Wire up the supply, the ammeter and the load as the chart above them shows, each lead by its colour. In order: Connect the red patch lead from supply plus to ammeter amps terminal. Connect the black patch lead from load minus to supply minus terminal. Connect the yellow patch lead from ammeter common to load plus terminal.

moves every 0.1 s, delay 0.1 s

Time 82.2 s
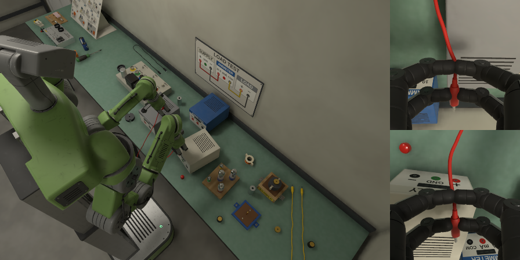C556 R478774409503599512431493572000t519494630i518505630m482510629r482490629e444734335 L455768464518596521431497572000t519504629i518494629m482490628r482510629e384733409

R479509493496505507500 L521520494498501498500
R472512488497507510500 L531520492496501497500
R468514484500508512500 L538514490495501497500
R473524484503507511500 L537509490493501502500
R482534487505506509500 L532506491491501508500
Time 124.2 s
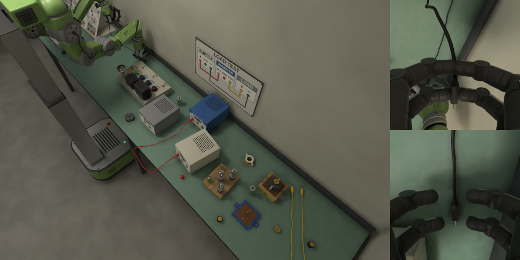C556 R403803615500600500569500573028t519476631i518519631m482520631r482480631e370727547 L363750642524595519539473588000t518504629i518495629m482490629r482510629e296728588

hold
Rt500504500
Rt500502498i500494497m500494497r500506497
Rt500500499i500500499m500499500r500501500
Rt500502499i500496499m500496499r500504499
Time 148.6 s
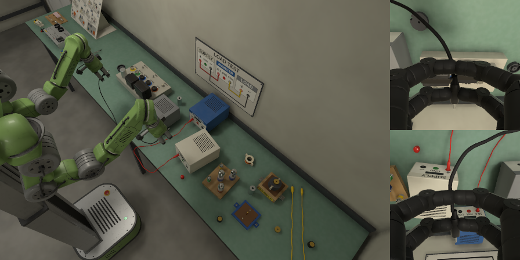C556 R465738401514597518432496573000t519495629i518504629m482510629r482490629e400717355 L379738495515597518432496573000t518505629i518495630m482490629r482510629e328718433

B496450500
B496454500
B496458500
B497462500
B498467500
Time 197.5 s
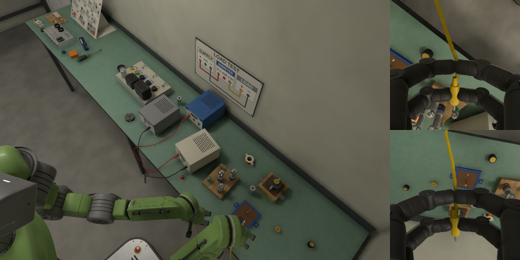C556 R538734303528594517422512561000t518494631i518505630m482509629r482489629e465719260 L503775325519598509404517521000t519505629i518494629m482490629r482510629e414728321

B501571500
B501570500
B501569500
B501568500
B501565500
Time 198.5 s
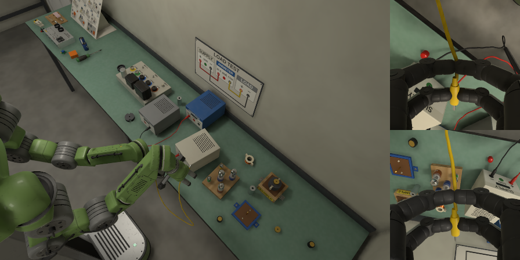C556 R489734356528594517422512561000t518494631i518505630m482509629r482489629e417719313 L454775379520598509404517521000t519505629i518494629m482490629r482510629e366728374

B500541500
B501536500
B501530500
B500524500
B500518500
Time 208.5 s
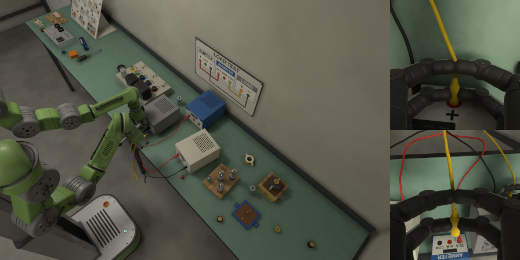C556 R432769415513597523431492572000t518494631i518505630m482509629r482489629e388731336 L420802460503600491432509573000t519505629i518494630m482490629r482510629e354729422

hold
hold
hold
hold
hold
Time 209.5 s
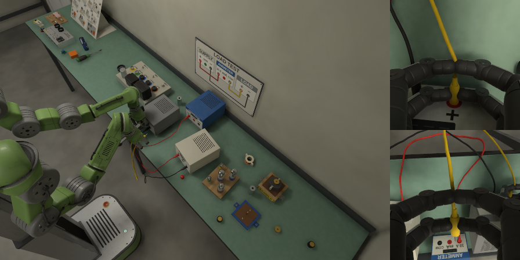C556 R432769415513597523431492572000t518494631i518505630m482509629r482489629e388731336 L420802460503600491432509573000t519505629i518494630m482490629r482510629e354729422

hold
hold
hold
hold
hold
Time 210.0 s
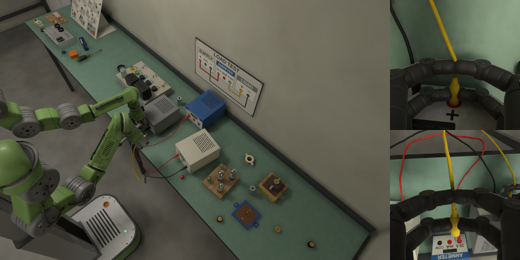C556 R432769415513597523431492572000t518494631i518505630m482509629r482489629e388731336 L420802460503600491432509573000t519505629i518494630m482490629r482510629e354729422

hold
hold
hold
hold
hold
hold
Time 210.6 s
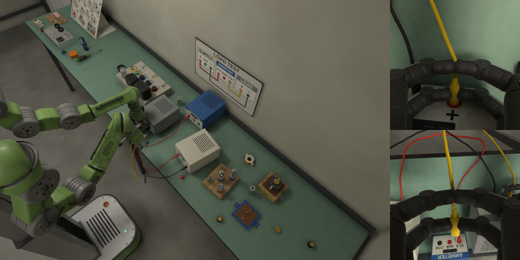C556 R432769415513597523431492572000t518494631i518505630m482509629r482489629e388731336 L420802460503600491432509573000t519505629i518494630m482490629r482510629e354729422

hold
hold
hold
hold
hold
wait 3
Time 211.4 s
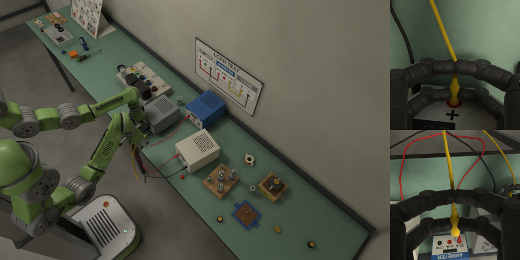C556 R432769415513597523431492572000t518494631i518505630m482509629r482489629e388731336 L420802460503600491432509573000t519505629i518494630m482490629r482510629e354729422

hold
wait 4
R499499499499500501500
R500499503496500503500 L498499499t500482484i500529474m500529476r500472476
R502499508492500506500 Lt500499495i500509491m500511491r500490491
R504499511489500508500 L499498499t500517501i500485500m500488500r500512500
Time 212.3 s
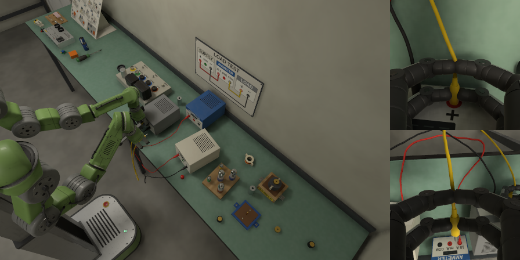C556 R432769416511597520432492572000t518494631i518505630m482509629r482489629e389730338 L420802460503600491432509573000t519505629i518494630m482490629r482510629e354729423

R505499512488500509500 Lt499523502i500477501m500481501r500520501
R504499511489500509500 L499497500t499523503i500473502m500478502r500522502
R503498509491500508500 L498495499t500511500i500486501m500488501r500512501
R502499505 L496485498t500502499i500496500m500496500r500504500
R500499500499500501500 L494474498500499500500t500499500
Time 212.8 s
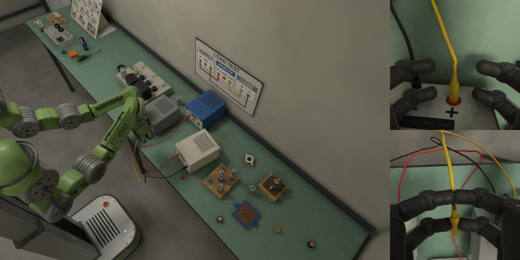C556 R434769422495600500432496574000t518494631i518505630m482509629r482489629e399719355 L420800460504600491432509573045t518531631i518470630m482470630r482530630e354729422

L492463500t500499500r500499500
L491457503500496500500
L493465503501484499500
L495477503502472498500e491498495
L496483502503467495500e487505491
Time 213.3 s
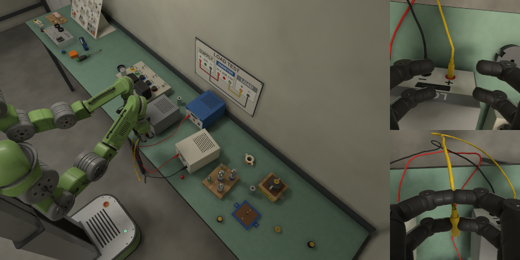C556 R434769422494600499432497574000t518494631i518505630m482509629r482489629e400719356 L417783461506600493425509565044t518530630i518470630m482470630r482530630e350725421

L496484502505466492500
L495484501505466491500
R499499499 L495484501504467490500
L494485502502467489500
L493486503500467489500
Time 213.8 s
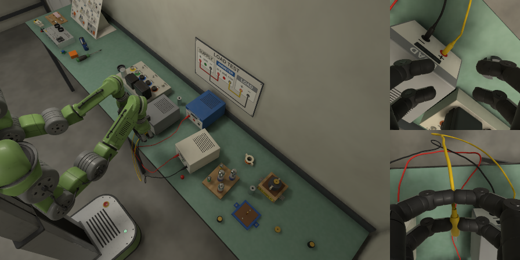C556 R434769422494600499432497574000t518494631i518505630m482509629r482489629e400719356 L415774463520598509402519509043t518530630i518470630m482470630r482530630e340728414

L493486505498467490500
L493486506496467490500
L491487506495466491500
L490488506494466491500
L489490507494467490500
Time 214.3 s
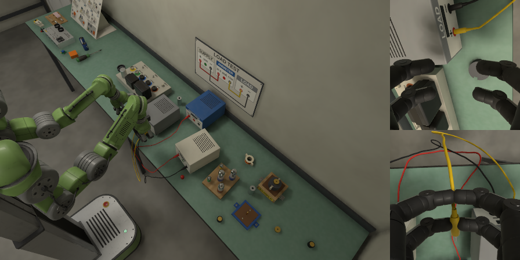C556 R434769422494600499432497574000t518494631i518505630m482509629r482489629e400719356 L411767466529594520421535450043t518530630i518470630m482470630r482530630e333728409

L487492509494468490500
L487494509493468490500
L488494509493469489500
L489495508493473490500
L491496506494478492500
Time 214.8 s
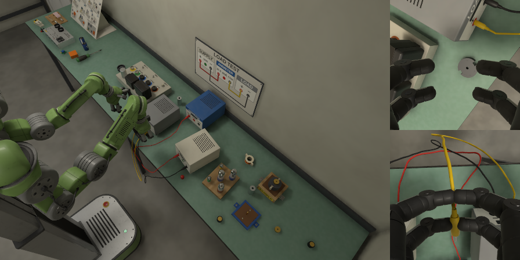C556 R434769422494600499432497574000t518494631i518505630m482509629r482489629e400719356 L405762472532591528472537411043t518530630i518470630m482470630r482530630e328727407

L495497503496487496500
hold
hold
hold
hold
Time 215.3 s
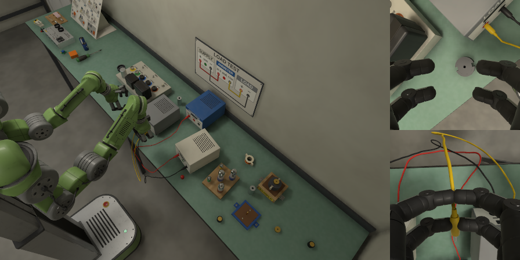C556 R434769422494600499432497574000t518494631i518505630m482509629r482489629e400719356 L403761474533590529494532405043t518530630i518470630m482470630r482530630e327726407

hold
R499499498
L498499498
hold
hold
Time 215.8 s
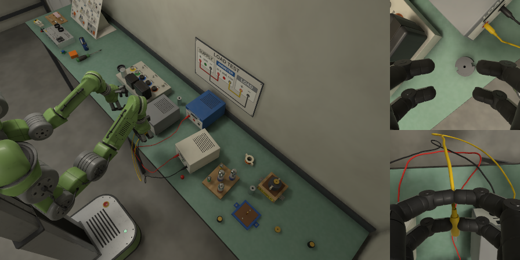C556 R434769422494600499432497574000t518494631i518505630m482509629r482489629e400719356 L403761473533590529494532406043t518530630i518470630m482470630r482530630e326726406

hold
R499499499
B503499500
B511497500
B522495500
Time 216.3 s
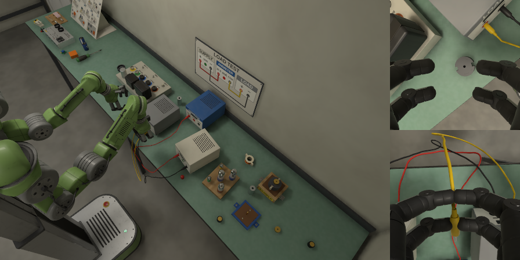C556 R434769422494600499432497574000t518494631i518505630m482509629r482489629e400719356 L403761473533590529494532406043t518530630i518470630m482470630r482530630e327726406

B532492499
L505503502 B539490499
B545489499
B549488499
B551487499
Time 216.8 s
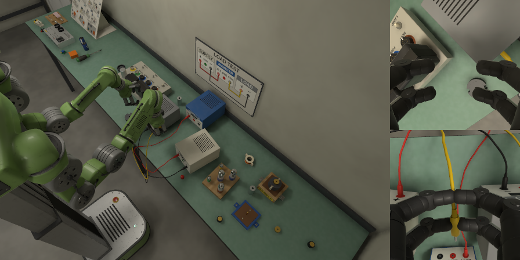C556 R453769432494600499433497574000t518494631i518505630m482509629r482489629e416719365 L422762484533590528494532406043t518530630i518470630m482470630r482530630e343726415

B551487500
B548488500
B543489499
B537491499
B529493499
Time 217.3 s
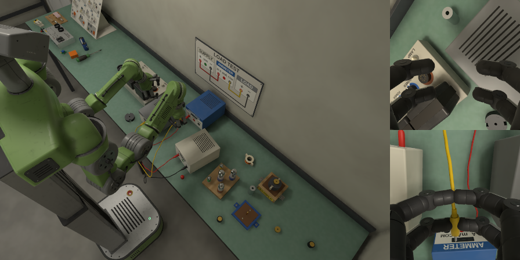C556 R477769445494600499433496574000t518494631i518505630m482509629r482489629e440719378 L446762496533590528493532405043t518530630i518470630m482470630r482530630e367726428

B520495500
B509498500
hold
hold
hold
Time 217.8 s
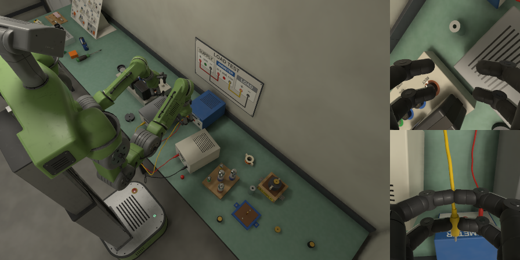C556 R483769448494600499433496574000t518494631i518505630m482509629r482489629e448719382 L452762499533590528493532406043t518530630i518470630m482470630r482530630e375726433

hold
hold
hold
hold
hold
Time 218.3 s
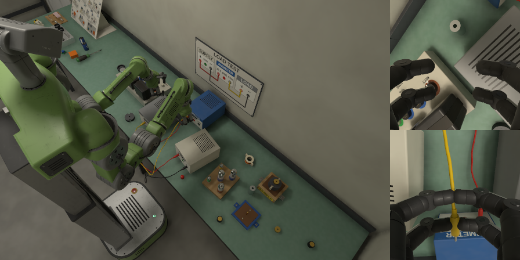C556 R483769448494600499433497574000t518494631i518505630m482509629r482489629e448719383 L452762500533590528493532406043t518530630i518470630m482470630r482530630e375726433

hold
hold
hold
hold
R503510501503500496500 L508510503498496499500
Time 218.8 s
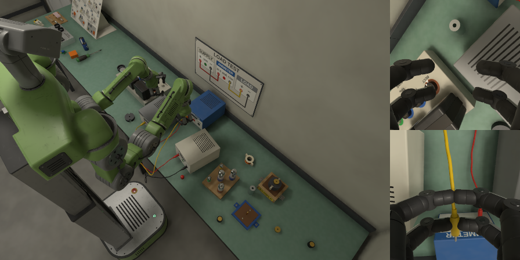C556 R483769448494600499433497574000t518494631i518505630m482509629r482489629e448719382 L452761499533590528493532406043t518530630i518470630m482470630r482530630e375726433

R504521501505500491500 L515519506495491497500
R505528501501500490500 L524521509494487495500
R505529503495500491500 L530520512492485494500
R507532504491501494500 L535520515490484495500
R508535505490501497500 L535522515488484496500
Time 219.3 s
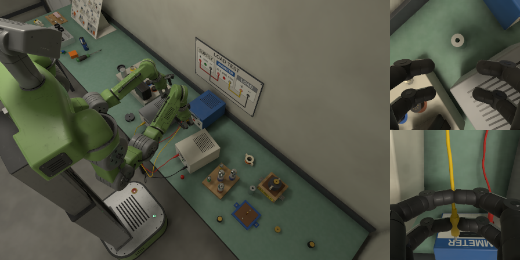C556 R486782449508600497433507574000t518494631i518505630m482509629r482489629e446726382 L463772504533591525515521403043t518530630i518470630m482470630r482530630e382727439

R510536505494500499500 L530526512486485497500
R511536504 L522529509487486498500
R511530502 L514527505492490499500
R509521500 L508521502497495499500
R505510499502500500500 L503511500499498499500
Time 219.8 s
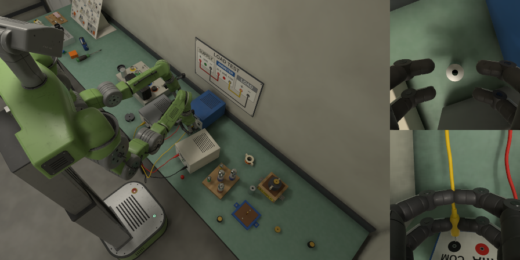C556 R492800452509599489433514573000t518494631i518505630m482509629r482489629e450728390 L476787510531594513538501407043t518530630i518470630m482470630r482530630e397722451

R501503499
hold
hold
R500499499
hold
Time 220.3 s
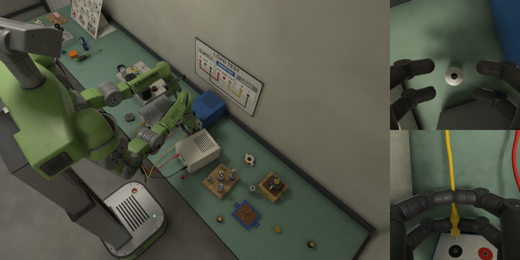C556 R493802452509599490433513573000t518494631i518505630m482509629r482489629e451729390 L477788510532594513539500408043t518530630i518470630m482470630r482530630e398723452

R500499499 L500499499
R500499499 L500499500
hold
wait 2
R500499500
R502498501
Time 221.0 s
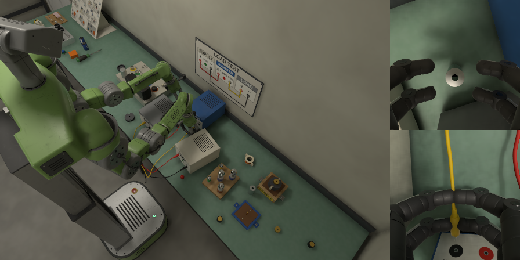C556 R493802452509599490433513573000t518494631i518505630m482509629r482489629e451729390 L477789511532594513539500408043t518530630i518470630m482470630r482530630e398723452

R503497502
R503496503
R503498503
R504499503
R504500502
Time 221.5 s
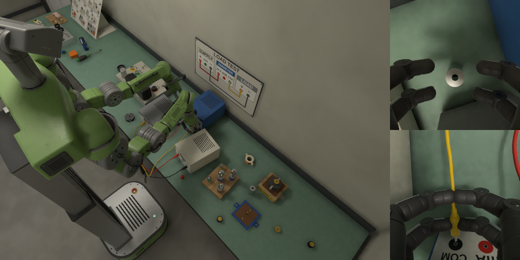C556 R495801454509599490433513573000t518494631i518505630m482509629r482489629e452727393 L477789511532594513539500408043t518530630i518470630m482470630r482530630e398723452

R504501502
R503503501
R503501502
R503500502
R503499502
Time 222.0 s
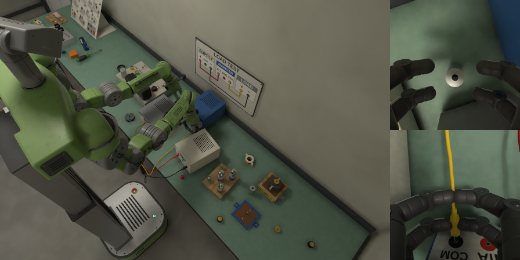C556 R497802456509599490433513573000t518494631i518505630m482509629r482489629e454726395 L477789511532594513539500408043t518530630i518470630m482470630r482530630e398723452

R503499503
R504498503
R504498503
R504497504
R504497504
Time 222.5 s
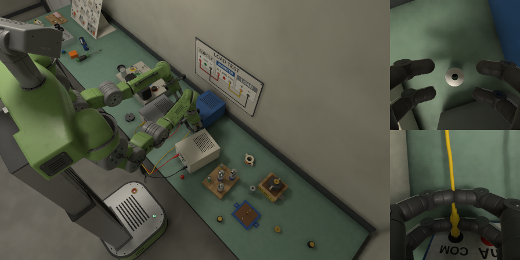C556 R498802457509599490433513573000t518494631i518505630m482509629r482489629e456725397 L477788510532594513539500408043t518530630i518470630m482470630r482530630e398723452

R505496505
R506496506
R506495506
R506495506
R507495507
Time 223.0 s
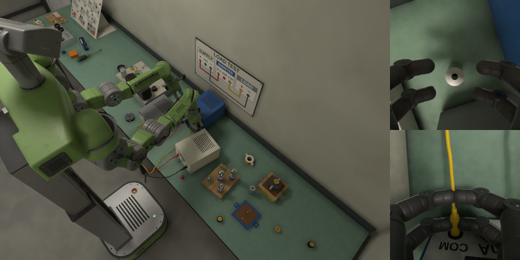C556 R499802458508599490433513573000t518494631i518505630m482509629r482489629e457723399 L477788510532594513539500408043t518530630i518470630m482470630r482530630e398723452

hold
hold
hold
R501497502
R498498498
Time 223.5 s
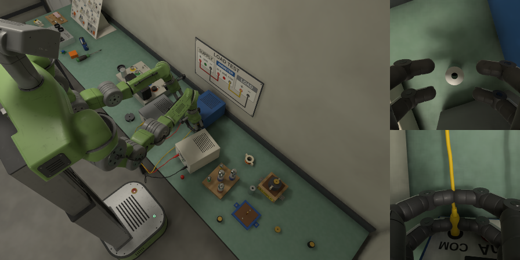C556 R499802458509599490433513573000t518494631i518505630m482509629r482490629e457723399 L477788510532594513539500408043t518530630i518470630m482470630r482530630e398723453

R497499497
R497499497
hold
hold
hold
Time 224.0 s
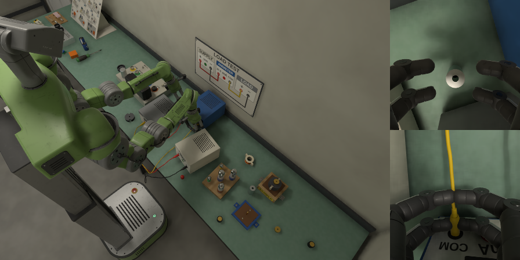C556 R499802458509599491433513574000t518494631i518505630m482509629r482489629e456725397 L477789511532594513539500408043t518530630i518470630m482470630r482530630e398723452

hold
R498500498t500524478i500466467m500467470r500534470
Rt500515492i500476485m500476487r500525487
R498499498t500487511i500508511m500506511r500496511
R499499498t500466514i500538516m500531516r500470516
R499501498t501459511i500544512m500535512r500466512
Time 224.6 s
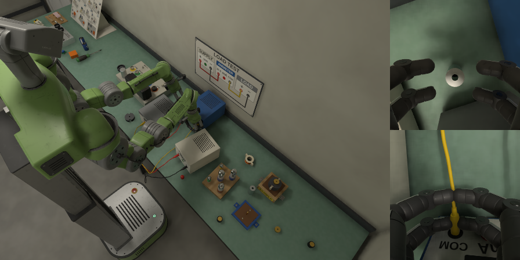C556 R499801458509599491433513574003t518489638i518507637m482512636r482487637e456724397 L477788510532594513539500408043t518530630i518470630m482470630r482530630e398723452

R499498499t500471504i500538505m500532506r500469506
R497486499500499500500t500490501i500515501m500515502r500486502
R494474498500498500500i500502500m500505501r500496501
R494462498499498500500
R496455497500496500500m500499500
